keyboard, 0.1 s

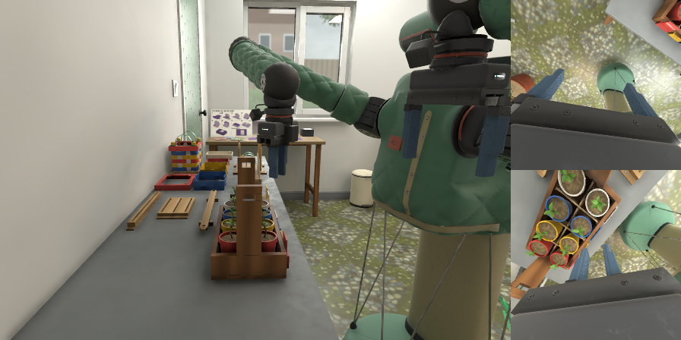R 55 175 717, 0 100 0, 59 0 81, 26. L 264 81 419, 0 100 0, -30 0 95, 110. Base. Camera 351, 0 23 97, 100 -1 0

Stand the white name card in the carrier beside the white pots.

R> a1 f3 w17 e4 x4
